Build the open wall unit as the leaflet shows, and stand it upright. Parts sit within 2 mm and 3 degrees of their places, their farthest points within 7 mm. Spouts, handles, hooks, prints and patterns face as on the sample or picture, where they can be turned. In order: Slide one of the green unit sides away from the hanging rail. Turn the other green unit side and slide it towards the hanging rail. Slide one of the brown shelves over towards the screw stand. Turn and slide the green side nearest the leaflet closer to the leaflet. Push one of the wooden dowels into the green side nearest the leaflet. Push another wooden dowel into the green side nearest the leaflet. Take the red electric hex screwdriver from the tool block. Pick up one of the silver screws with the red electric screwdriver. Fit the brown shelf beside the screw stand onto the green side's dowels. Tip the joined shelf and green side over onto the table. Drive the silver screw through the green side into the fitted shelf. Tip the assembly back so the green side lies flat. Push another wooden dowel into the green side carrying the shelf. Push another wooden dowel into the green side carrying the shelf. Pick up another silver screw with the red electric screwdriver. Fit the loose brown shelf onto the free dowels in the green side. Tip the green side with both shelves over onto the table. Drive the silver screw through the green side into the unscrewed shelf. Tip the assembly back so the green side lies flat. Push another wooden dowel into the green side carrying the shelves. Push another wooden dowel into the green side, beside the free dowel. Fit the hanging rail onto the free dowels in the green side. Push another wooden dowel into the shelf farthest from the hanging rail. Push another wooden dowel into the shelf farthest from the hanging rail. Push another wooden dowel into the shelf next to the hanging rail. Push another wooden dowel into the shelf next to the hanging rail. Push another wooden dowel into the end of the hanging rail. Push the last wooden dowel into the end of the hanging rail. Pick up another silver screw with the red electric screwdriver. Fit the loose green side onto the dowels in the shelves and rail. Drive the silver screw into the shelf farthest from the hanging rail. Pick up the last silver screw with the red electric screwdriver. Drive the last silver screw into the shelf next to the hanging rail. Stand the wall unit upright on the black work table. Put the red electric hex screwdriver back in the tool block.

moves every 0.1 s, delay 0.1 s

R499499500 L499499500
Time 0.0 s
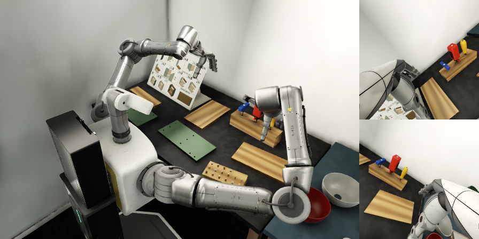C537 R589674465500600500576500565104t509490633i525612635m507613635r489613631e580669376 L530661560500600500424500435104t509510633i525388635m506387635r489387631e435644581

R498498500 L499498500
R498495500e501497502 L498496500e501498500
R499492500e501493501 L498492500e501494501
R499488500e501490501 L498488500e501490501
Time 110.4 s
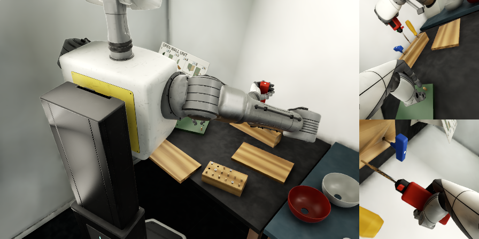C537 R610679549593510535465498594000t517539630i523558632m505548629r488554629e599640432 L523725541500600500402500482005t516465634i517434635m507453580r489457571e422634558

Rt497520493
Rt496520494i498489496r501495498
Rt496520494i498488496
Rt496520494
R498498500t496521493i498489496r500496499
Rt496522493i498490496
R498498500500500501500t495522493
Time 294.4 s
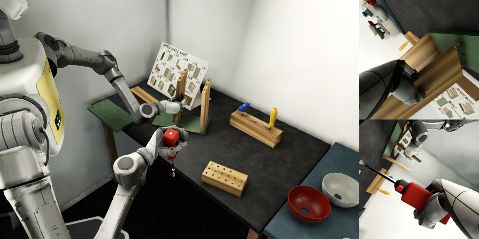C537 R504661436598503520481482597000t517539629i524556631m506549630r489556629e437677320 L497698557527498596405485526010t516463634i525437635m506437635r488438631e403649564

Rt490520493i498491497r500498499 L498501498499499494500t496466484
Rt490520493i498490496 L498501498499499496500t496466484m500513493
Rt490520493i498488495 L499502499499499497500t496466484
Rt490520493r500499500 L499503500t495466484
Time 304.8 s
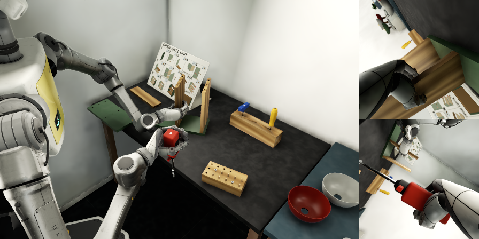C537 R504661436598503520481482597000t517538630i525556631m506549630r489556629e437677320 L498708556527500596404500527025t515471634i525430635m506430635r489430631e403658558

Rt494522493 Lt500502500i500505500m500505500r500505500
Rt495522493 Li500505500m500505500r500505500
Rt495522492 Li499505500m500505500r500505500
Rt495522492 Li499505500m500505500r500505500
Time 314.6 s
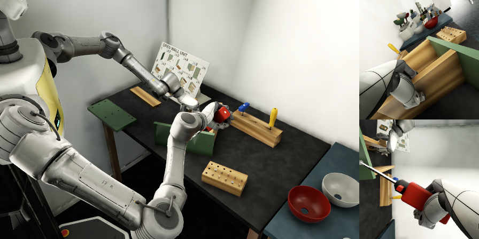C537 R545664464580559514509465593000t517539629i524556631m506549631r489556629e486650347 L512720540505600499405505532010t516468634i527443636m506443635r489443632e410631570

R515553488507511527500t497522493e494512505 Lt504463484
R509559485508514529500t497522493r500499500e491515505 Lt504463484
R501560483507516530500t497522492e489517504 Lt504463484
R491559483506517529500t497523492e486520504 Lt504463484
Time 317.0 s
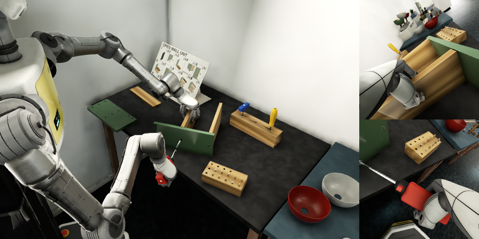C537 R480733454462590521586543472000t517539630i524556631m506549631r489556629e442691370 L512720541505600499405505532010t516468634i527443636m506443635r489443632e410631570

Rt497522492i498488495 Lt504463484
R500498500t497522492 Lt504463484
Rt497522493 Lt504463484
Rt497521493 Lt504463484
Rt497521493 Lt504463484
Rt497522492i498488496 Lt504463484
R501499499t497522492 Lt504463484
Rt497522492 Lt504463484
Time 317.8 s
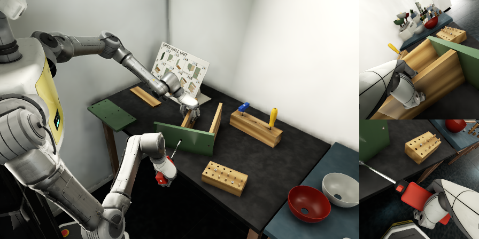C537 R480733454462590521586543472000t517539630i523557631m506549631r489556629e442691370 L512720541505600499405505532010t516468634i527443636m506443635r489443632e410631570

Rt497521493 Lt504463484
R501499500t496521493 Lt504463484
Rt496521493 Lt504463484
R500499500501500499500t496521493 Lt504463484
R499500503t496522492i499486494e503499499 Lt504463484
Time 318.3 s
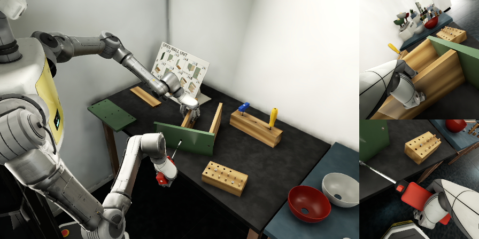C537 R480733454462590521586543472000t517539630i523558632m506549631r489556629e442691370 L512720541505600499405505532010t516468634i527443636m506443635r489443632e410631570

R498501506502500499500t496522492e507498499 Lt504463484
R499501506t496521493e509496499 Lt504463484
R501501504t496521493e509496500 Lt504463484
R502501503t496521493e506497501 Lt504463484
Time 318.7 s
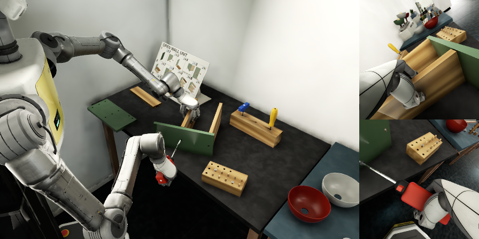C537 R480734456463590523586542472000t517539629i522556631m506549631r489556629e444690370 L512720541505600499405505532010t516468634i527442636m506443635r489443632e410631570

R501501503t496521493e503499502 Lt504463484
R501500503t496522493e502499503 Lt504463484
R501499503t496522493e502499503 Lt504463484
R501499503t496522492 Lt504463484
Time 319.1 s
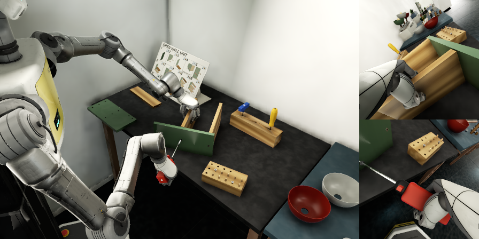C537 R480735458463590523586543473000t517539630i522556631m506549631r489556629e446689370 L512720541505600499405505532010t516468634i527442636m506443635r489443632e410631570

R500499502t496522492i499488496 Lt504463484
R500499501t496522492m500499500 Lt504463484
Rt496521492 Lt504463484
Rt496521493i500486495 Lt504463484
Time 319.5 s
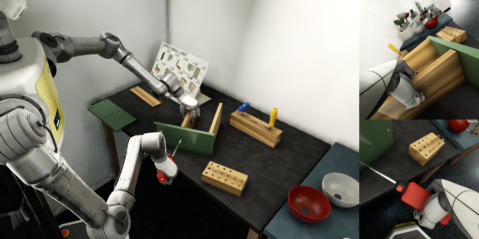C537 R481735459463590523586543473000t517539630i522557632m506549631r489556629e446689371 L512720541505600499405505532010t516468634i527443636m506443635r489443632e410631570

Rt496521493 Lt504463484
Rt496521493 Lt504463484
R500499501t496522492i496486494 Lt504463484
R501500501t496522492i496486494 Lt504463484
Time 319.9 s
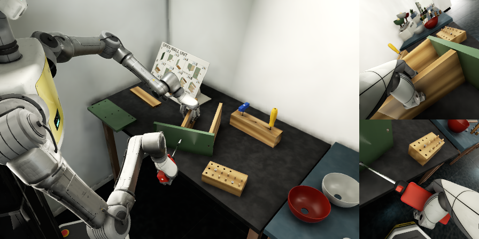C537 R481735459463590523586543472000t517539630i526557632m506549631r489556629e446689371 L512720541505600499405505532010t516468634i527443636m506443635r489443632e410631570

R502500501t496522492e506497500 Lt504463484
R502501502t496521493e510496499 Lt504463484
R502501502t496521493e511495500 Lt504463484
R502500503t496521493e510495501 Lt504463484
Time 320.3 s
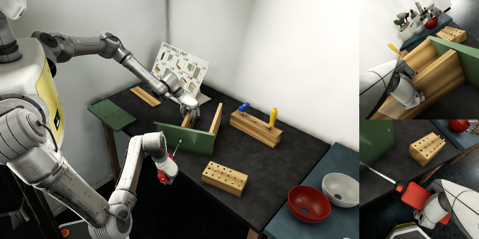C537 R481736460463590523586543473000t517539630i524557631m506549631r489556629e449688371 L512720541505600499405505532010t516468634i527443636m506443635r489443632e410631570

R501499503t496521492e507496503 Lt504463484
R501498503t496521492 Lt504463484
R501498504t496521493 Lt504463484
R501499504t496521493m499499499 Lt504463484
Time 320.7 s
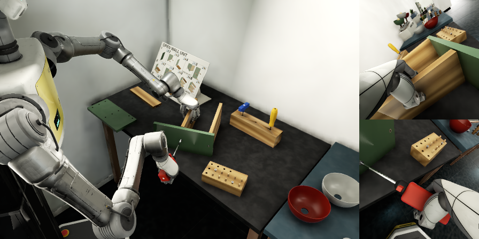C537 R482736461463590523586543472000t517540629i524557631m506549631r489556629e451687372 L512720541505600499405505532010t516468634i527443636m506443635r489443632e410631570

Rt496521493 Lt504463484
Rt496521493m500499499 Lt504463484
Rt496521493 Lt504463484
Rt496521493 Lt504463484
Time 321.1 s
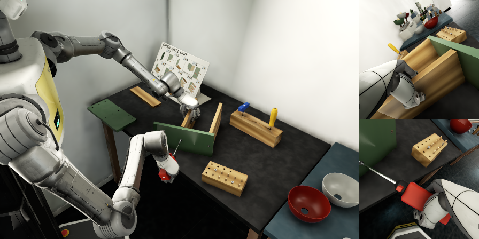C537 R482736462463590523586543473000t517539630i524557631m506549630r489556629e451687373 L512720541505600499405505532010t516468634i527443636m506443635r489443632e410631570

Rt496521493 Lt504463484
R499498497t496521493 Lt504463484
R498498494t496521493 Lt504463484
R498498495500501500500t496521493 Lt504463484
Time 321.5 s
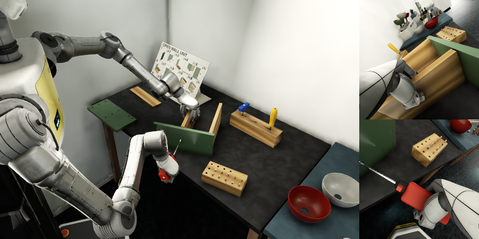C537 R482736462463590523586543473000t517539630i524557631m506549630r489556629e451687373 L512720541505600499405505532010t516468634i527443636m506443635r489443632e410631570

R499498497t496521493 Lt504463484
R499498498t496521493 Lt504463484
Rt496521493 Lt504463484
Rt496521493 Lt504463484
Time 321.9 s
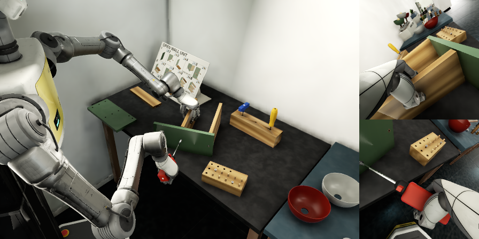C537 R481736460463590523586543472000t517539630i524557631m506549630r489556629e450687371 L512720541505600499405505532010t516468634i527443636m506443635r489443632e410631570

Rt496521493 Lt504463484
Rt496521493 Lt504463484
R499499497t496521493 Lt504463484
R498498494t496521493 Lt504463484
R499498494t496521492r500499500 Lt504463484
R500497496499499500500t496521492 Lt504463484
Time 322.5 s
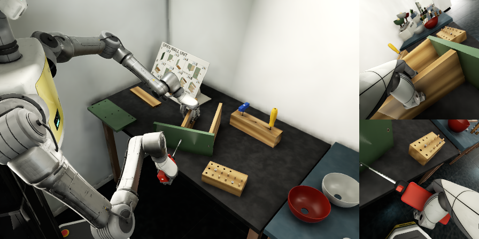C537 R481736459463590523586543472000t517539630i524557631m506549630r489556629e450687370 L512720541505600499405505532010t516468634i527443636m506443635r489443632e410631570

Rt496521493 Lt504463484
R500499500500500500500t495520493r500498499 Lt504463484
Rt495520493 Lt504463484
Rt495521493 Lt504463484
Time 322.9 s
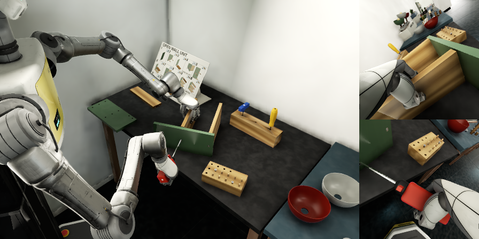C537 R481735458462590522586543472000t517539629i524557631m506549630r489556629e450687370 L512720541505600499405505532010t516468634i527443636m506443635r489443632e410631570

Rt495520493r500499500 Lt504463484
R499501499t495521493 Lt504463484
R498504499t495521493i498486494 Lt504463484
R499504500t495521493 Lt504463484
R499503500t495521493 Lt504463484
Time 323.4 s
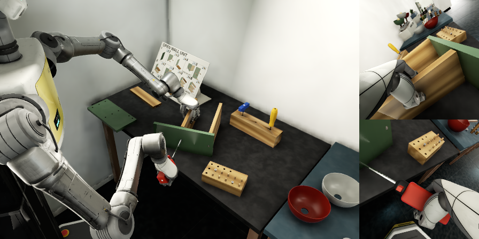C537 R480736458462590522586543472000t517539630i524556631m506549630r489556629e449688369 L512720541505600499405505532010t516468634i527443636m506443635r489443632e410631570

Rt495521493i497487495 Lt504463484
Rt495521493 Lt504463484
Rt495521493 Lt504463484
Rt495521493 Lt504463484
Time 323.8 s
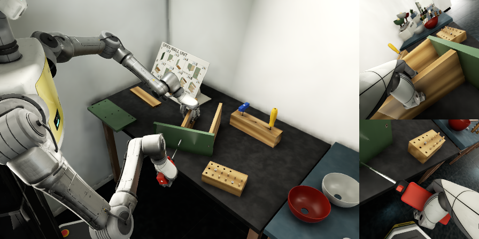C537 R480738458462590522586543472000t517539630i522557631m506549630r489556629e449688369 L512720541505600499405505532010t516468634i527443636m506443635r489443632e410631570

Rt495521493 Lt504463484
R501499501t495521493 Lt504463484
R501499503t495521493 Lt504463484
R501499504t495521493 Lt504463484
R501499504500501499500t495521493 Lt504463484
